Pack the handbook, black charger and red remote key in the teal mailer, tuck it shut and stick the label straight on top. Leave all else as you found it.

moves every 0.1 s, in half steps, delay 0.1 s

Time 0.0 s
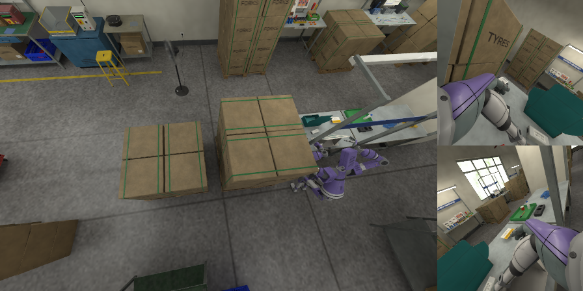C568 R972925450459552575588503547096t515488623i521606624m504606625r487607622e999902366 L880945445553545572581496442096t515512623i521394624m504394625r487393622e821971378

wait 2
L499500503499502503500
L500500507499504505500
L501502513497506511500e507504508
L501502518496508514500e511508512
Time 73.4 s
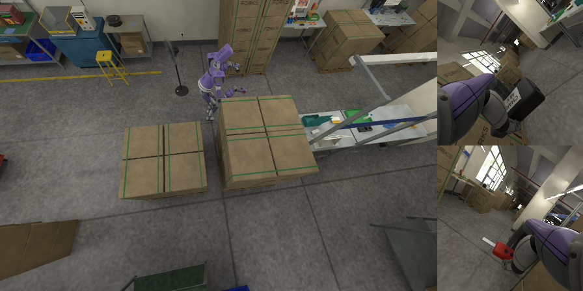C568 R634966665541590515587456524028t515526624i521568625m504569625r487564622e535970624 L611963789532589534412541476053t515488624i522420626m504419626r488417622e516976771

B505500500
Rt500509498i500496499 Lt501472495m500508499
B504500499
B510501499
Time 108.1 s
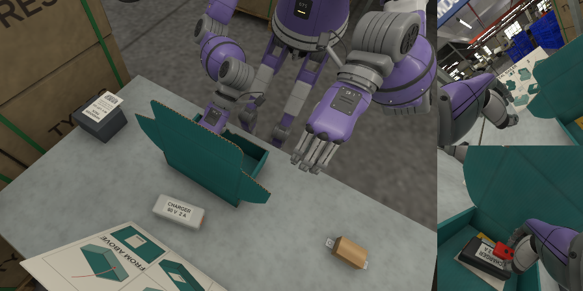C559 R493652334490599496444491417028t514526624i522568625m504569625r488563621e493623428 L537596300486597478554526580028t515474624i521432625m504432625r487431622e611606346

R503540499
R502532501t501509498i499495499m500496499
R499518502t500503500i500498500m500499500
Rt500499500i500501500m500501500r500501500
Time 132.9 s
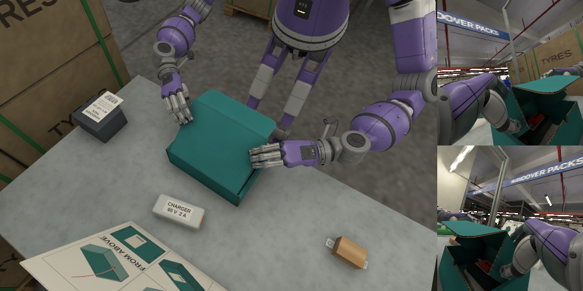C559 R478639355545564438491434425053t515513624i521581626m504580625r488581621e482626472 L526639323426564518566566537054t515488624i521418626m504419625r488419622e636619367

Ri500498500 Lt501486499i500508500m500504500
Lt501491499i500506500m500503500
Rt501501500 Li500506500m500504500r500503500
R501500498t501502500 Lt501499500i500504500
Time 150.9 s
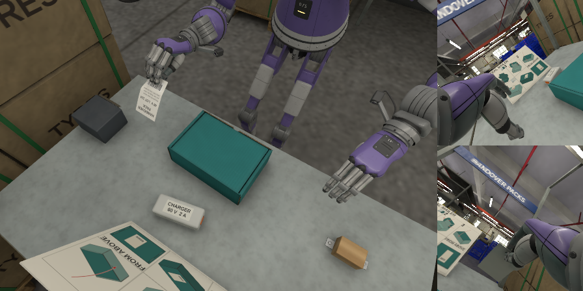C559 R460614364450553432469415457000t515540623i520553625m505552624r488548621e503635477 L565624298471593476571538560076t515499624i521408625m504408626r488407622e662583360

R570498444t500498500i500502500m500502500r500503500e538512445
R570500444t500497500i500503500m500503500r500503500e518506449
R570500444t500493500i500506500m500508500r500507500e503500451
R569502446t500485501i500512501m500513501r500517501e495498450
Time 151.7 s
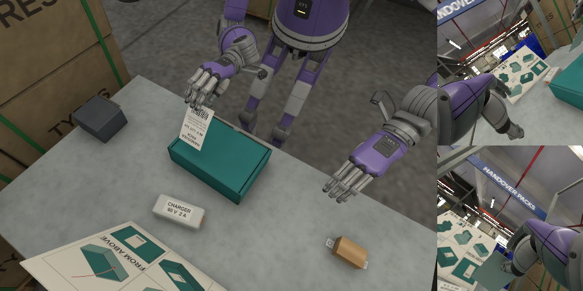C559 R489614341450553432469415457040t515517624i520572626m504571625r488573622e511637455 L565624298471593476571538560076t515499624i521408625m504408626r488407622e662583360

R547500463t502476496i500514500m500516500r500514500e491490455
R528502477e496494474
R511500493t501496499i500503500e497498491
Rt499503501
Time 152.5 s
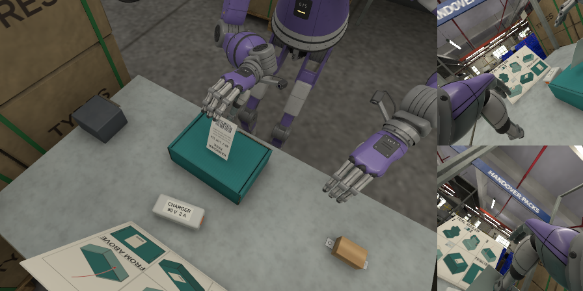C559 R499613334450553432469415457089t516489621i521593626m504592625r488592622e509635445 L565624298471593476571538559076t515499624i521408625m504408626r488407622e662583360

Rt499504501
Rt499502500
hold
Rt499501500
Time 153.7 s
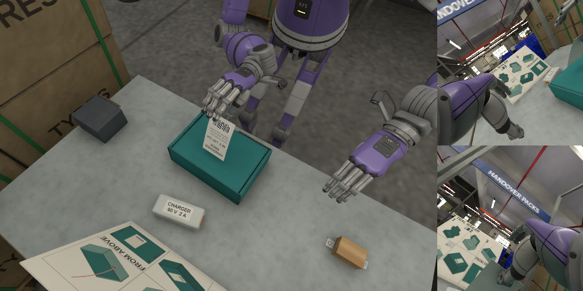C559 R499613334450553432469415457077t514501624i521593626m504592625r488592622e509635445 L565624298471593476571538559076t515499624i521408625m504408626r488407622e662583360

hold
hold
hold
hold
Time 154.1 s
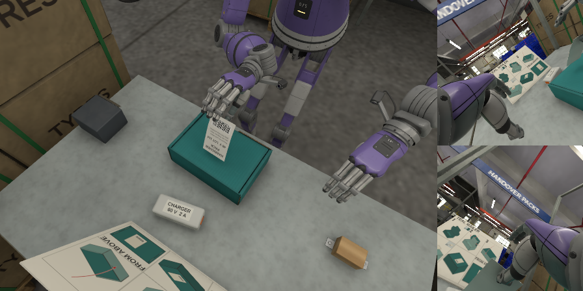C559 R499613334450553432469415457076t515501624i521593626m504592625r488592622e509635445 L565624298471593476571538559076t515499624i521408625m504408626r488407622e662583360

hold
R503508499502498507500
R505516497505496512500
R505522497508494513500
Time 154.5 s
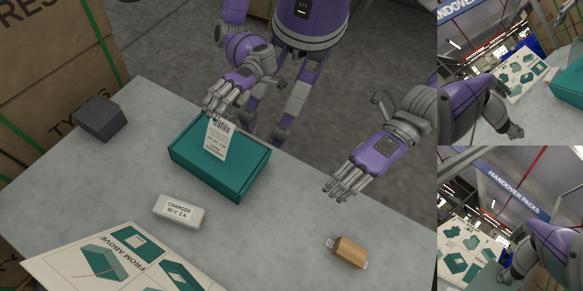C559 R500614334450553432470415456076t515501624i521593626m504592625r488592622e509635445 L565624298471593476571538559076t515499624i521408625m504408626r488407622e662583360

R504522499508494513500t500500501
R506528500510494507500
R506536502510496501500
R505540504512498495500
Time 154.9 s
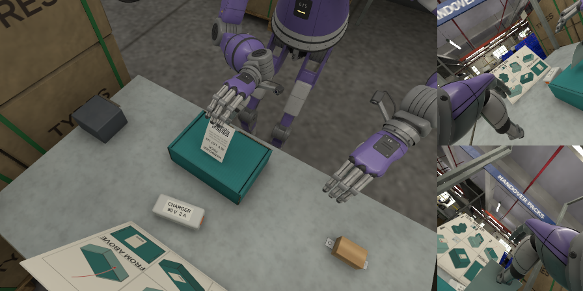C559 R500618333448552432479415452076t515501624i521593626m504592625r488592622e507635447 L565624298471593476571538559076t515499624i521408625m504408626r488407622e662583360

R503540503511500493500
R503536503511500491500t500499500
R501532503511500491500
R501524503514500490500e497498497
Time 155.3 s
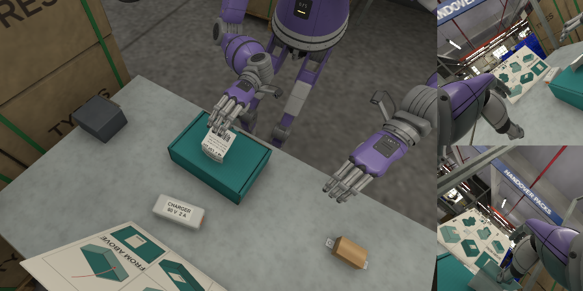C559 R501626334450559436477420445076t515502625i521593626m504592625r488592622e508636449 L565624298471593476571538559076t515499624i521408625m504408626r488407622e662583360

R499516502514500490500t500499499
R500510500514500490500
R500510500514500490500
R500510500516500490500
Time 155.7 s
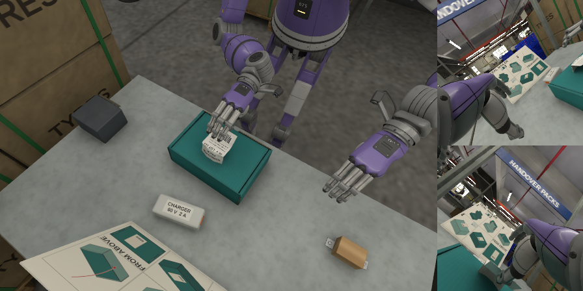C559 R502631335455569443471428437077t515500624i521592626m504592625r488592622e508636448 L565624298471593476571538559076t515499624i521408625m504408626r488407622e662583360

R500510500516500490500
R500512500514500490500e492496485
R502512501514500488500e484492484
R500514500516500488500e477488480
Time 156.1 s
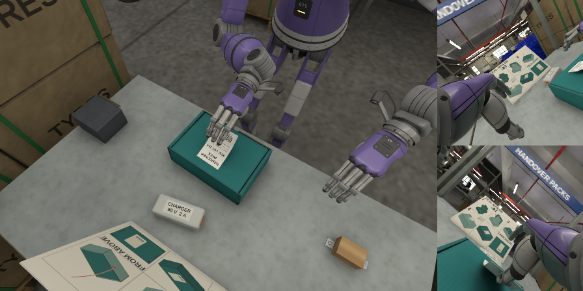C559 R502634335460577450466437430078t515500624i521593626m504592625r488592622e507635445 L565624298471593476571538559076t515499624i521408625m504408626r488407622e662583360

R499512497517500486500t501500501e482488478
R499516497519500485500e488490477
R499516497519500485500e483486476
R499514497519500485500t500501500e475482473
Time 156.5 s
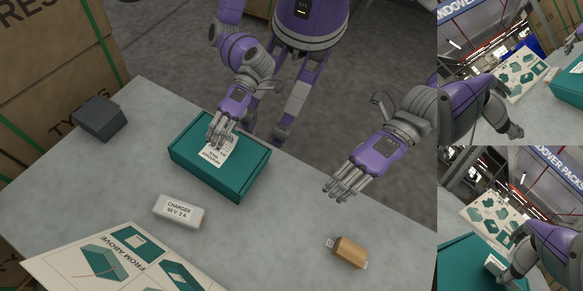C559 R502637335467585459462448424078t515500624i521592626m504592625r488592622e504633441 L565624298471593476571538560076t515499624i521408625m504408626r488407622e662583360

R498516499521500486500e481484475
R497516497521500486500e489488476
R497516497519500487500e486486477
R497514497517500486500e480484477
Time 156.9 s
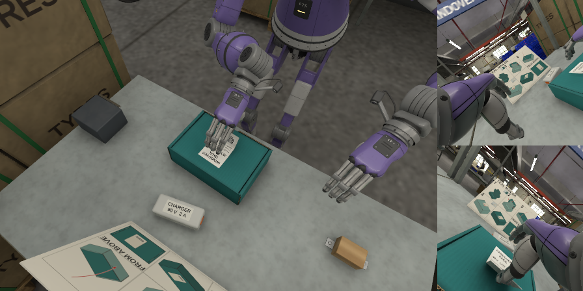C559 R502641335477594473457465417077t516501625i521592626m504592625r488592622e500630436 L565624298471593476571538560076t515499624i521408625m504408626r488407622e662583360

R498512499514500488500e481484479
R498508499e489490488
hold
R500500500502500501500
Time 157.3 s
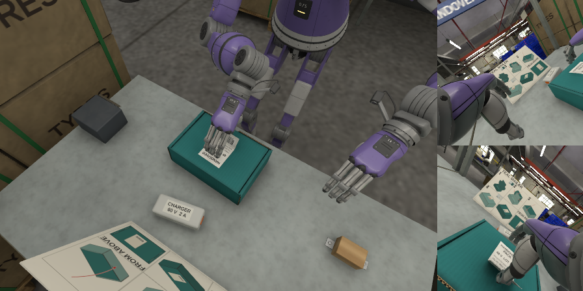C559 R502644335485597483454477414077t516501625i521592626m504592625r488592622e497627432 L565624298471593476571538560076t515499624i521408625m504408626r488407622e662583360

hold
R500500500500500500500t499500500
R500500500501500498500
R498506499506500494500t499499499
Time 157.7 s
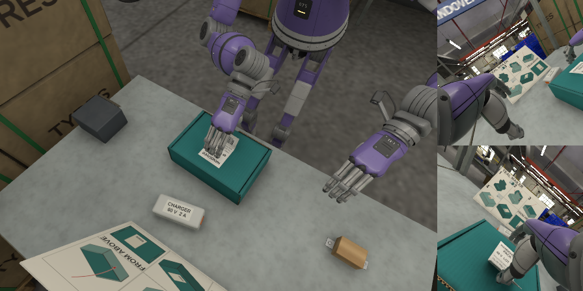C559 R502644335484597483454478414077t516501625i521592626m504592625r488592622e497627432 L565624298471593476571538560076t515499624i521408625m504408626r488407622e662583360

R497512497514500490500
R497518495519500487500
R497518495519500485500t498499500
R497516497519500487500
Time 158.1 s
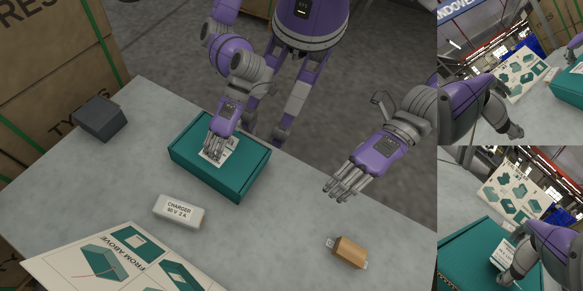C559 R502646335492599493453490412078t515499624i521592626m504592625r488592622e497626429 L565624298471593476571538559076t515499624i521408625m504408626r488407622e662583360

R495516496516500490500
R495512496511500493500t499503501
R497512497506500494500t499501501i500503500m500504501r500504500
R498512499503500497500t499500501i500505500m500505500r500505500
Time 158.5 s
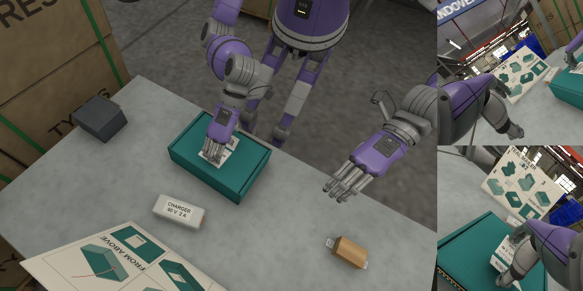C559 R502649335499600504453503412082t515496624i521593626m504592625r488593622e498623425 L565624298471593476571538559076t515499624i521408625m504408626r488407622e662583360

R499510502503500497500t499502501i500503500
R506506508t500498500i500504500m500506500r500504500e492498504
R512506514m499506500e487500508
R516508522t501498500m500505501e483502514
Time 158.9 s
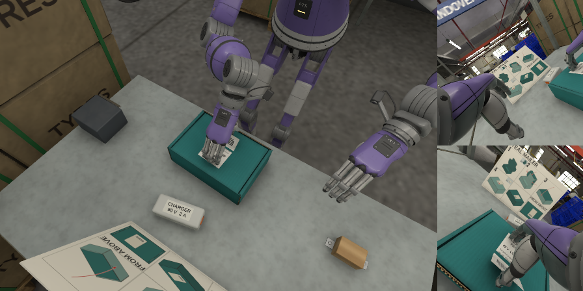C559 R503649336501600505453505412088t514495624i521598626m504598625r488598622e497623425 L565624298471593476571538559076t515499624i521408625m504408626r488407622e662583360

R521508527e488506517
R525508533m501497501
R527508536m500494501
R530508539m500492501
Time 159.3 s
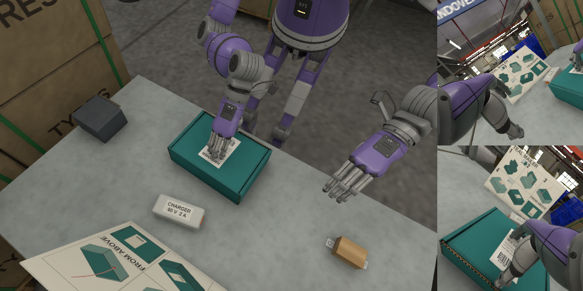C559 R507650341500600504453504412094t515494624i521599626m504606624r488599622e495624428 L565624298471593476571538559076t515499624i521408625m504408626r488407622e662583360

R529508541m500492501
R531508541m501492502
R531508541m501492502
R530508539m501492501
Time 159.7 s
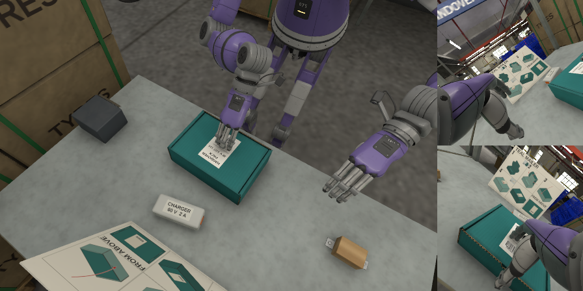C559 R512650348500600504453503412092t515494624i521599626m504603625r488599622e497627433 L565624298471593476571538559076t515499624i521408625m504408626r488407622e662583360

R528508538m500492501
R517508524
Rm500494501
hold
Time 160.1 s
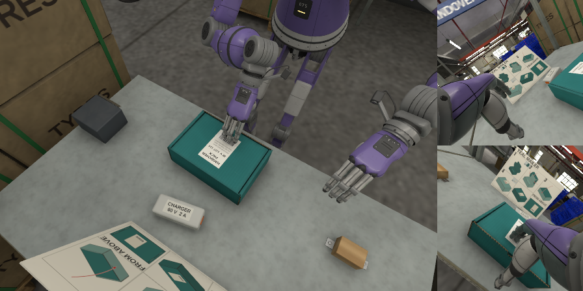C559 R516650354500600504453503412090t515494624i521599626m504599625r488599622e498630437 L565624298471593476571538559076t515499624i521408625m504408626r488407622e662583360

hold
R498478499
R489450496e474476471
R465434504497502501500m500501500e447468481
R441442521492504506500m500505499e438474512
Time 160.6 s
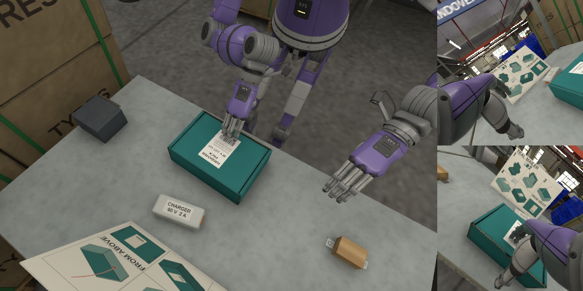C559 R516647354501600505453505412088t515494624i521599626m504595626r488599622e497628435 L565624298471593476571538560076t515499624i521408625m504408626r488407622e662583360

R420460540487504507500
R407468550484504510500
R398476556484506510500m500501500
R398476556484506510500
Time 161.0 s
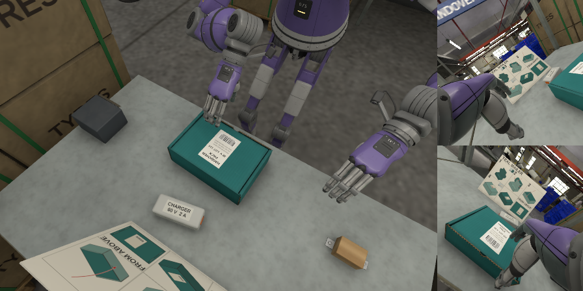C559 R503637359497600498451497413090t515494624i521599626m504599625r488599622e484624443 L565624298471593476571538559076t515499624i521408625m504408626r488407622e662582360

R401476555482506509500
R402478553482506509500
R401478555484508512500
R398476556484508512500
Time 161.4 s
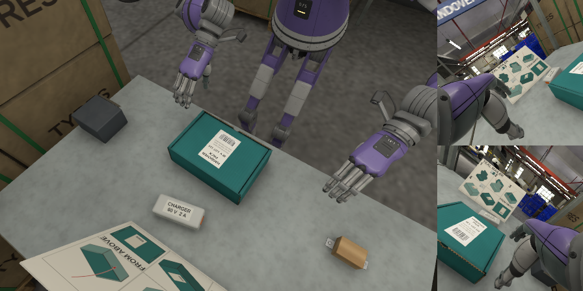C559 R480631371489598485448481417091t515494624i521599626m504599625r488599622e474621463 L565624298471593476571538559076t515499624i521408625m504408626r488407622e662582360

R398476556482506511500
R403478553482506509500
R422482542487506508500
R442486532492504506500
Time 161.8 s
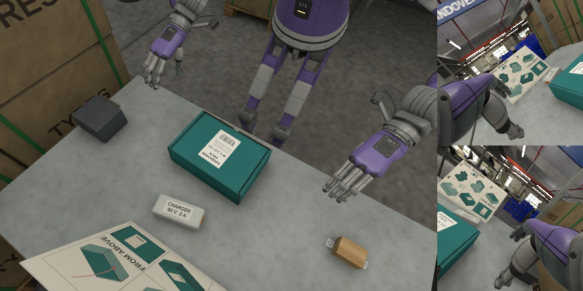C559 R459626381481595473446467423091t515494624i521599626m504599625r488599622e468611485 L565624298471593476571538559076t515499624i521408625m504408626r488407622e662582360

R467494517495502503500
R487498507
hold
hold
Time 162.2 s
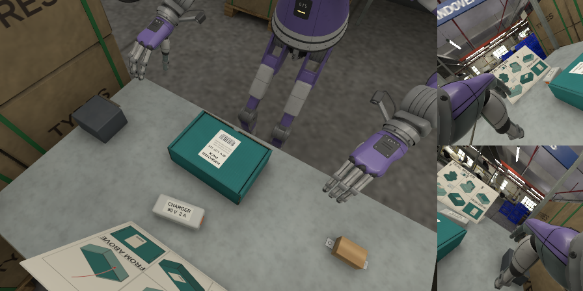C559 R451624385479593470445463425091t515494624i521599626m504599625r488599622e467605492 L565624298471593476571538559076t515499624i521408625m504408626r488407622e662583360

hold
hold
hold
hold
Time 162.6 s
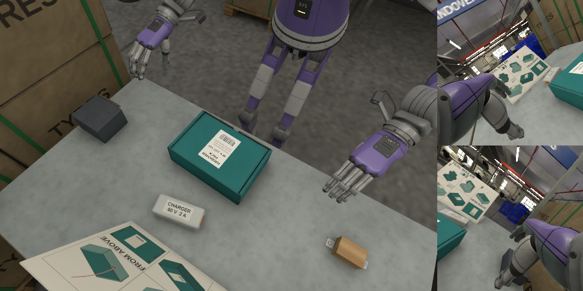C559 R451624385478593470445463425091t515494624i521599626m504599625r488599622e467606492 L565624298471593476571538559076t515499624i521408625m504408626r488407622e662583360

hold
hold
hold
